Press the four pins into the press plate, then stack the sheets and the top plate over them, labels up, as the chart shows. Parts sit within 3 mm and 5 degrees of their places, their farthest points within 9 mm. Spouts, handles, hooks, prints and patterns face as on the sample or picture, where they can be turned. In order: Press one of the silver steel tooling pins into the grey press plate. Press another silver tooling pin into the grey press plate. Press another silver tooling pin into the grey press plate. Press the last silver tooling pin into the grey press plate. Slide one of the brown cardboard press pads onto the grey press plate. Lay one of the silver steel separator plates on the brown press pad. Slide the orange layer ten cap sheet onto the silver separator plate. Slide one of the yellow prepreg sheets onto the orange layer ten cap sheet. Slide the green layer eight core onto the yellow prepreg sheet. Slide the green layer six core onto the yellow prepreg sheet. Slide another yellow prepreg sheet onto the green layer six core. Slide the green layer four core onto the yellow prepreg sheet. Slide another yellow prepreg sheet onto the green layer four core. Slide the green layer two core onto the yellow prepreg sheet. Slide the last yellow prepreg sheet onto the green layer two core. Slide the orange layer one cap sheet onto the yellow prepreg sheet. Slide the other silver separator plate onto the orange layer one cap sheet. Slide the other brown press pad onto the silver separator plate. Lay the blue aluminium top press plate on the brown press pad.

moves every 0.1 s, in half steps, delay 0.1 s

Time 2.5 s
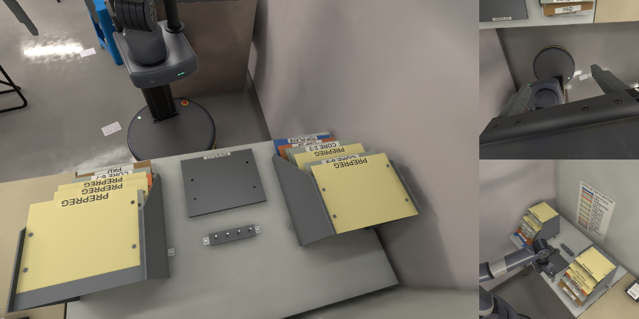C563 R415588371500600499411499455110e422539455

hold
B502503498
B508511492
B516521484
B525530477
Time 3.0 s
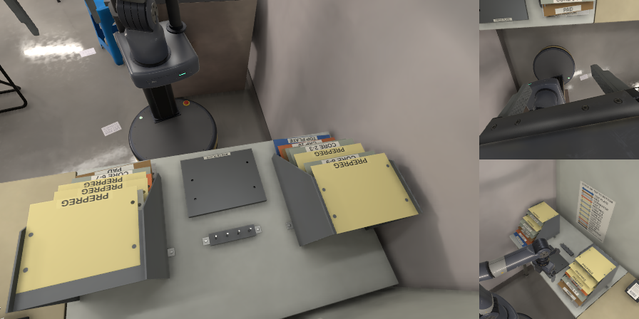C563 R417587371500600499410500456110e424539454

B531538471
B535544467
B538547464
B538547464
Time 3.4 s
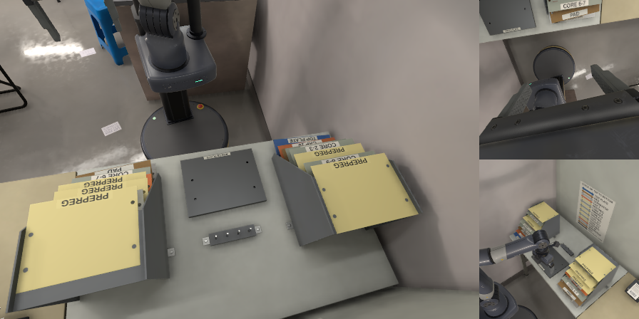C563 R430588366500600499406499465110e443539449

B538546464
B535543467
B529536472
B522528478
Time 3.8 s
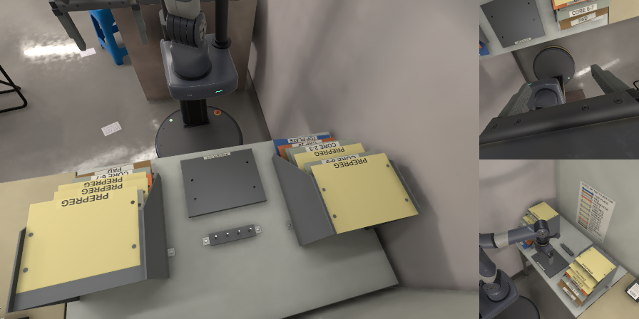C563 R444588359499600500403499475110e466539440

B516520485
B508510493
hold
hold
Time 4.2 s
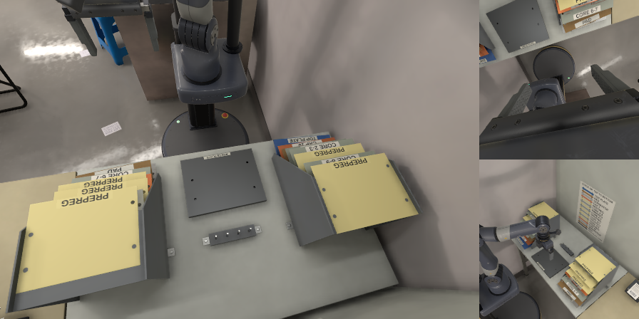C563 R449588356499600500402499479110e476539435

hold
hold
hold
hold
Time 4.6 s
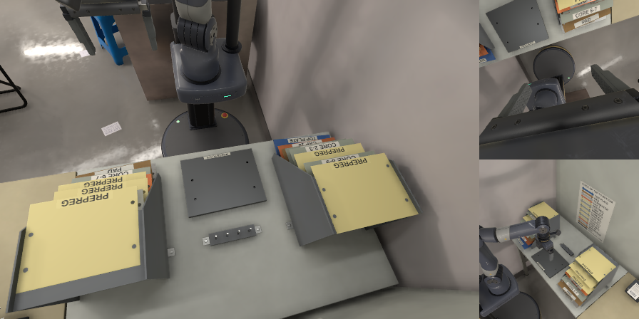C563 R448588357499600500402499479110e476539435

R515518486500500500460
R534536470500500500460
R551552458500500500460
R558562450500500500460
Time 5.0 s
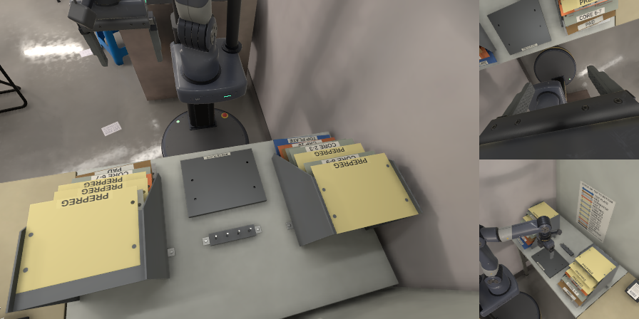C563 R453593352499600500402499479094e476539434

R562568445500500500460
R562566445500500500460
R563566447499500498460
R562566445499500498460
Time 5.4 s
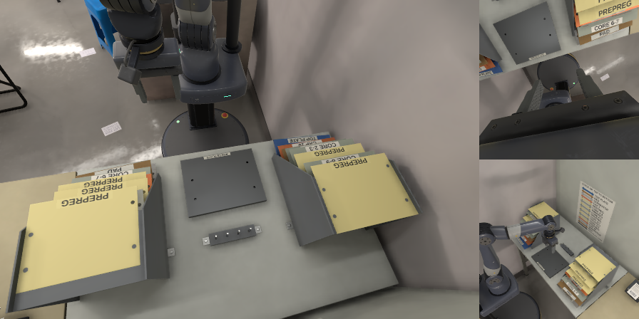C563 R467608340499600500402499479058e475540424

R564568444
R562568445
R562568445
R562566445
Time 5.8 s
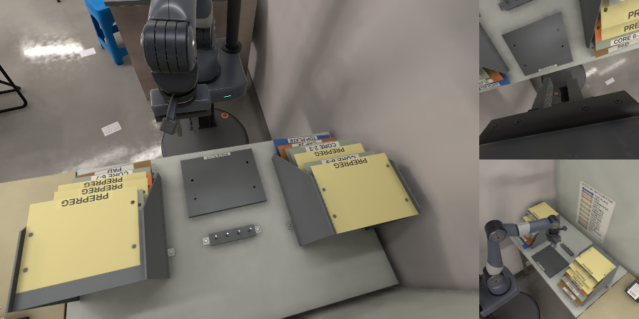C563 R481623327499600500402499479023e478543411

R564566444
R562566445
R560566446
R561566448
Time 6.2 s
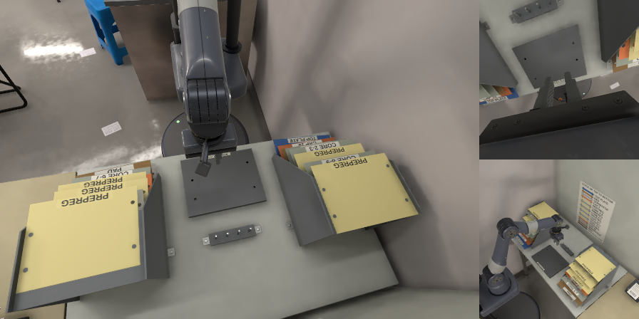C563 R495638315499600500402500479022e483550395

R561566448
R563568447
R559566447
R559570447
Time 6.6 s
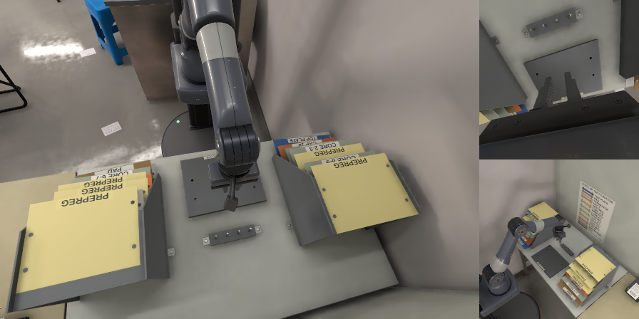C563 R509653303499600500402500479022e490561380

R554574447
R549578449
R541580451
R532582456
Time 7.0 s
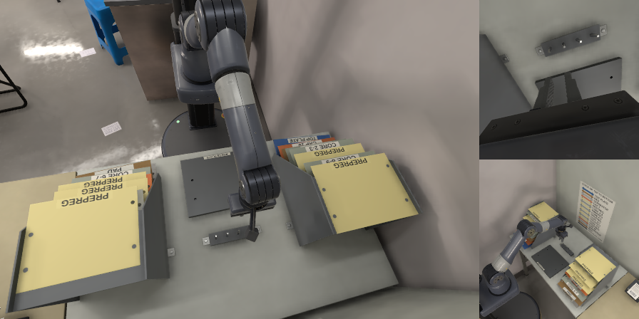C563 R520670291500600500402500479022e498577367

R517566467
R508544480
R502522490
hold
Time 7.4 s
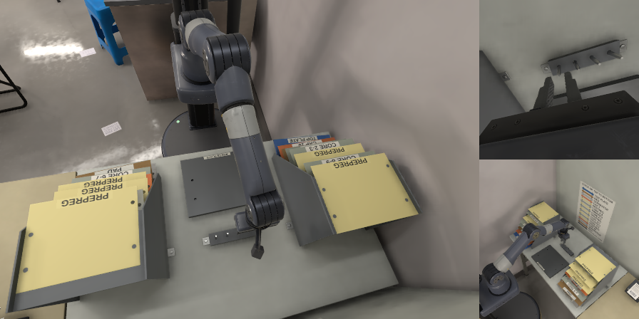C563 R524683284500600500402500479022e502592359

hold
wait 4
R499496503
hold
hold
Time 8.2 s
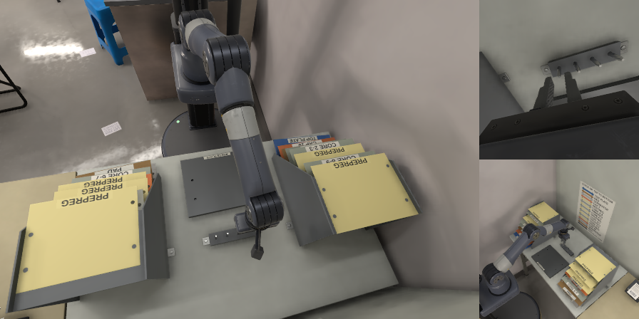C563 R524683284500600500402500479022e502592359

hold
R497518499
R496538497
R497544499
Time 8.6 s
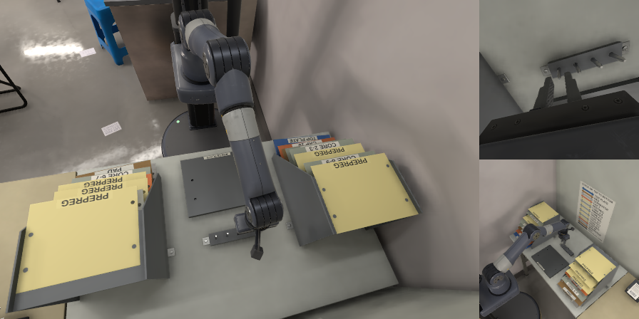C563 R524686284500600500402500479022e502593358

R498540501
R499522503
R499508503
hold
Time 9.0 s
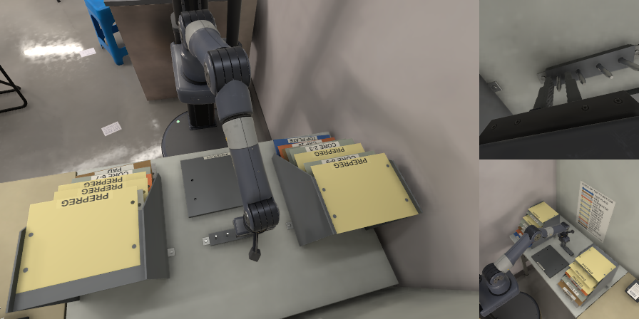C563 R524693283500600500402500479022e502598356

R498498501498500501478
hold
hold
hold
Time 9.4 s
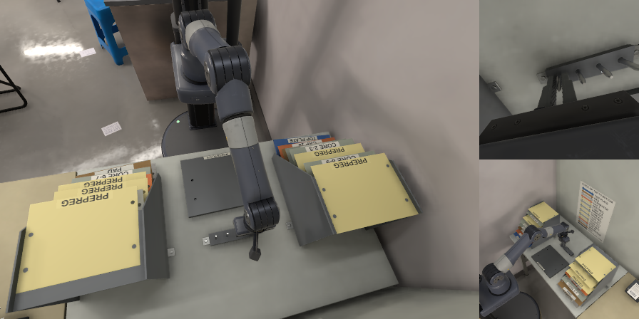C563 R524693283499600499402499479008e502597357

hold
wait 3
R499476503
R499452503
R499440507
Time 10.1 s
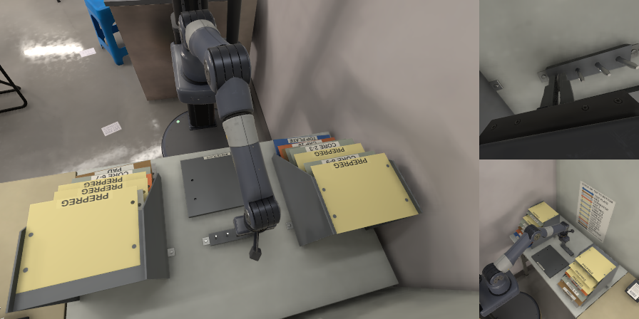C563 R524689283499600499402499479007e502596357

R499444516
R499460547
R498482579
R498494597
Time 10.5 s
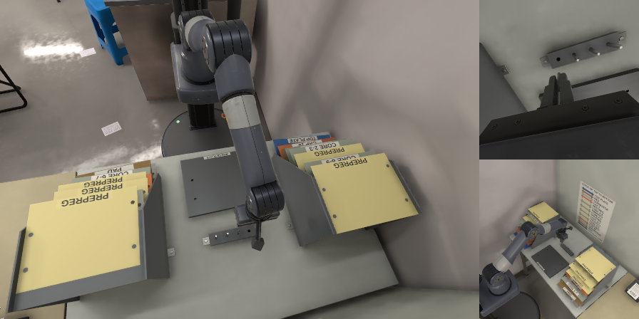C563 R524680291499600499402499479007e501586362

R496498602
R496500602
R496502602
R496502602
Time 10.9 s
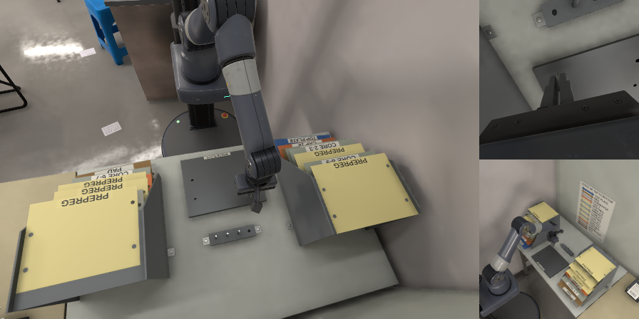C563 R524680313499600499402499478007e501570374

R498500601
R496500602
R497502599
R496508584
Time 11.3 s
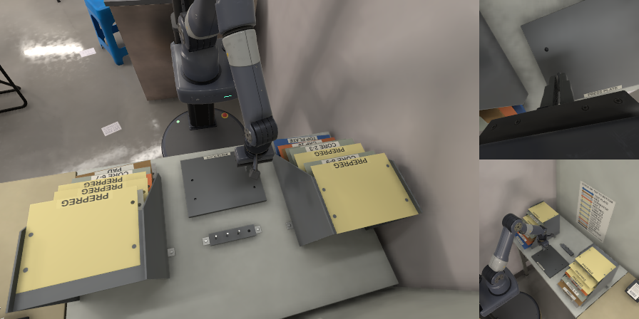C563 R524681335500600499402499479007e501560385

R498516563
R497524535
R499526512
R499516503
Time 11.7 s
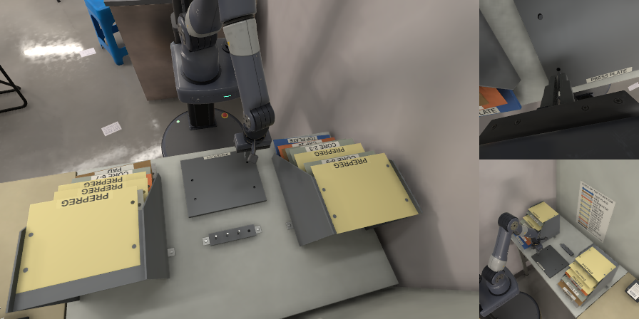C563 R524685346499600499402499478007e502557390

R498504501
hold
hold
R500508500
R500518500
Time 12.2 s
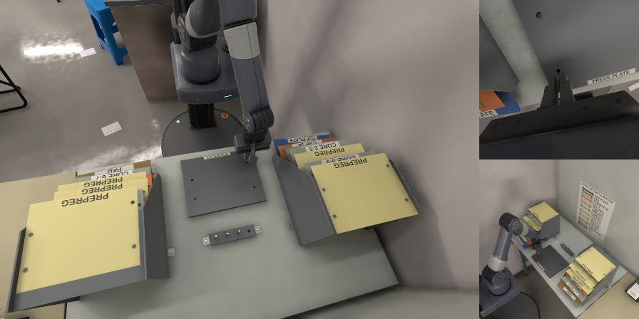C563 R524686346500600499402499478007e503558389

R500522500
R500518500
R498510501
hold
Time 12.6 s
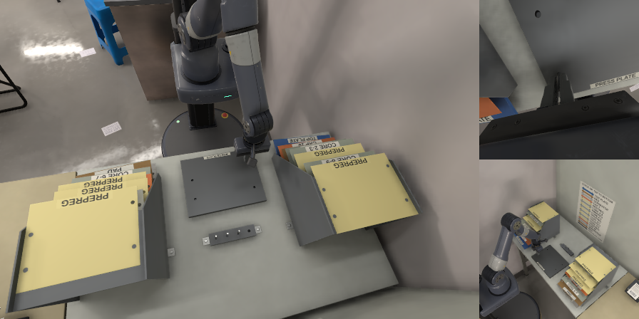C563 R524691346500600499402499478007e504561386

hold
R498506501
R498514501
R498518501
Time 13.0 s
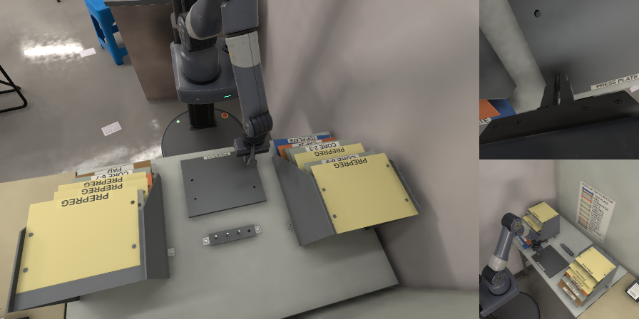C563 R524692346500600499402500478007e504561385

R498518501
R498514501
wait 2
R498516501
hold
R498518501
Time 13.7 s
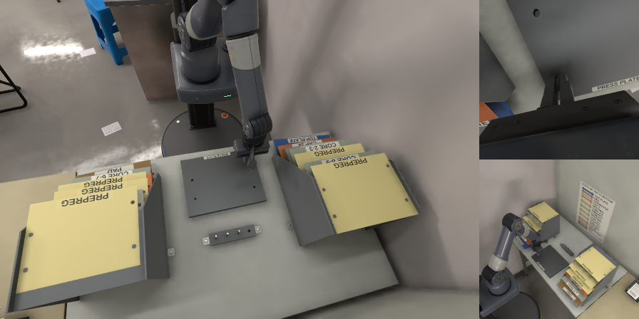C563 R524693346500600499402500478007e505562384

R498516501
R498508501
R498498501
R498496501
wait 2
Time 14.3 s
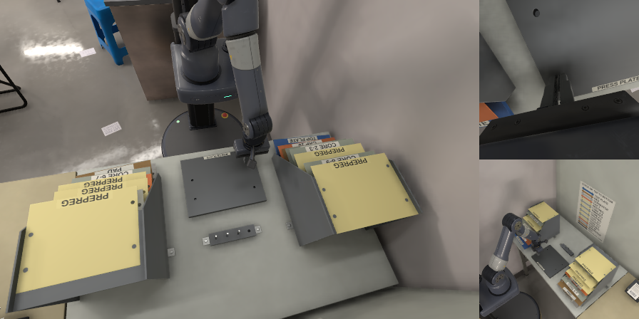C563 R524693346500600499402500478007e505562385

R498496501500500500515
hold
hold
hold
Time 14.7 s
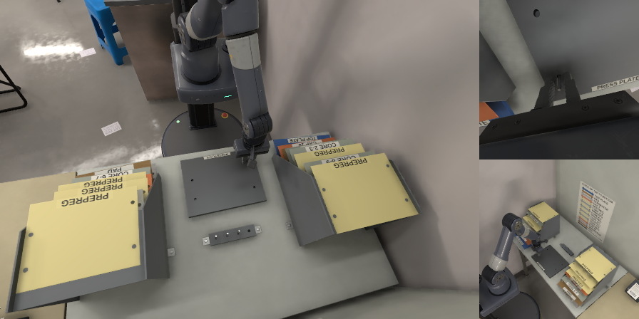C563 R524693346500600499402500478022e505562385

R498486501
R498462501
R496444493
R497438479
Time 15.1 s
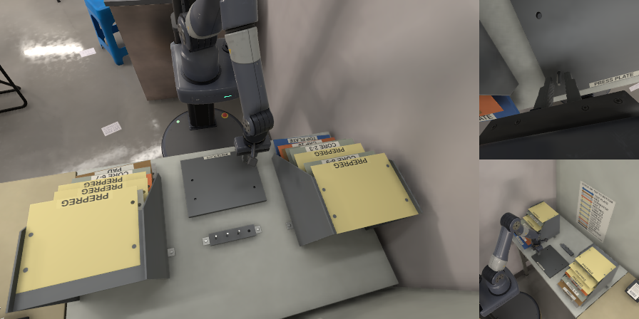C563 R524687346500600499402499478022e504559387

R492448453
R489476423
R487496404
R487500400
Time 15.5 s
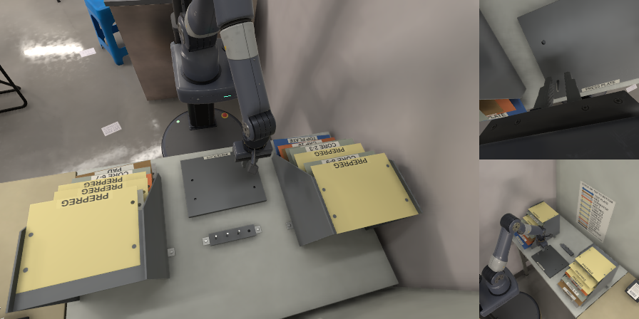C563 R522679333500600500402500478022e500558387

R485500401
R486500398
R486500398
R485500401
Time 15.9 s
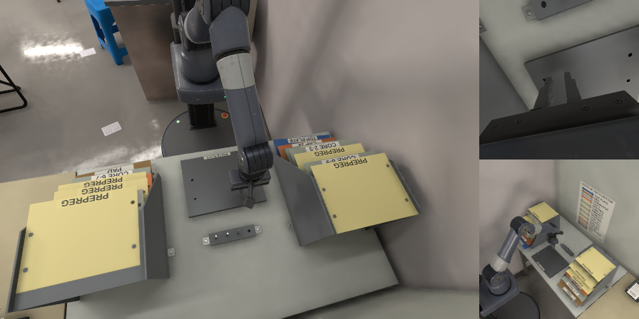C563 R519679310499600500402499478022e499568375

R485500401
R488498401
R489506414
R492518437
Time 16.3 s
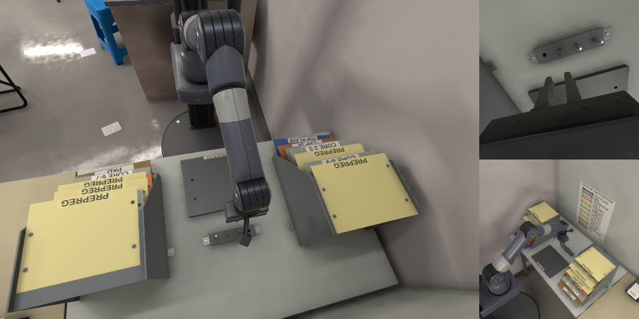C563 R516679288499600500402499479022e498582363

R494520465
R496510487499500498500
R499500498
hold
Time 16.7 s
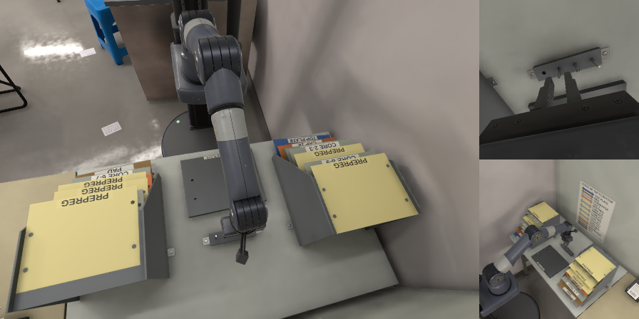C563 R515683281500600500402500479022e497592357

hold
hold
R498518501
R499538503
R499548503
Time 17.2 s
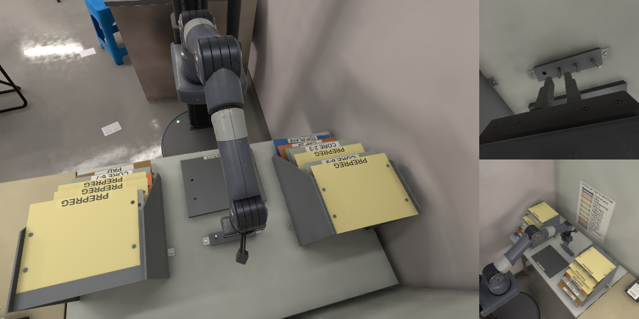C563 R515684281500600500402500479022e497593357

R499542503
R498524501
hold
hold
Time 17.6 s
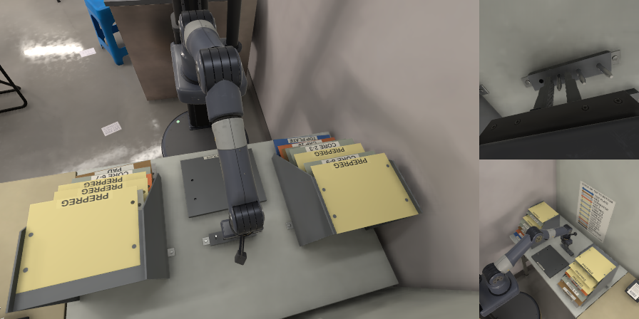C563 R515693282500600500402500479022e498597355

R501498502498500501478
hold
hold
hold
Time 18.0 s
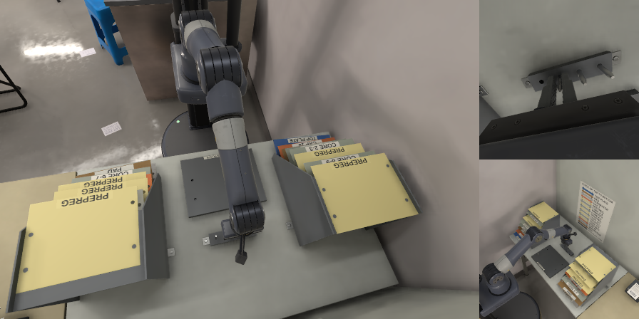C563 R515693281500600499402499479008e498597356

R498498501
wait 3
R499476503
R499452503
R502438508
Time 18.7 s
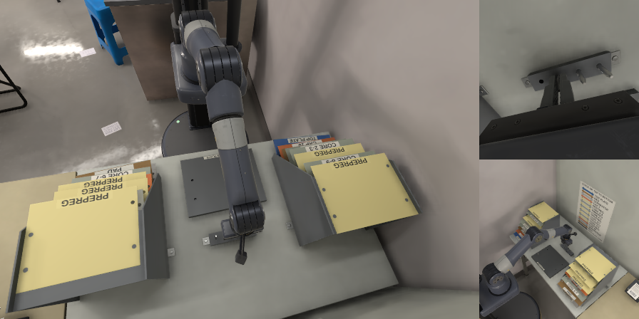C563 R515691281500600499402499479007e498596356

R505442520
R517462548
R526486576
R530498594
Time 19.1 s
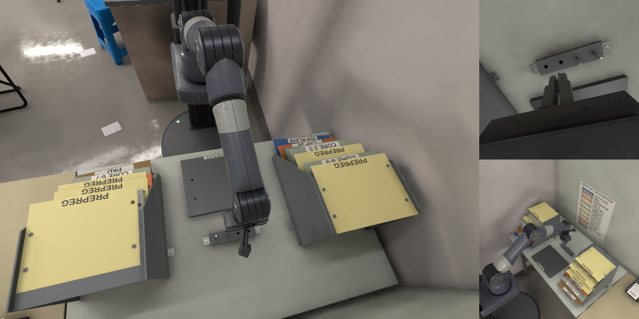C563 R517680287500600499402499479007e498586361

R532500598
R531502596
R531504596
R528510584
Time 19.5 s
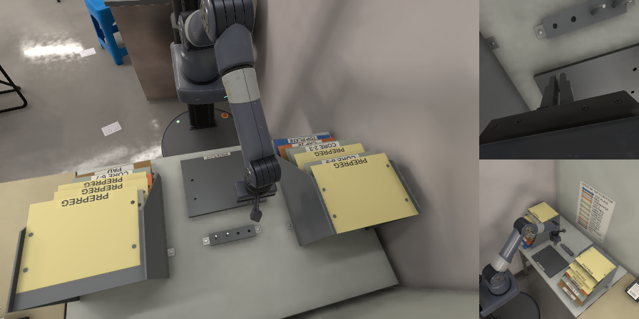C563 R525681307500600499402499479007e502572372

R521516565
R511522537502500499500
R504526513
R499518503
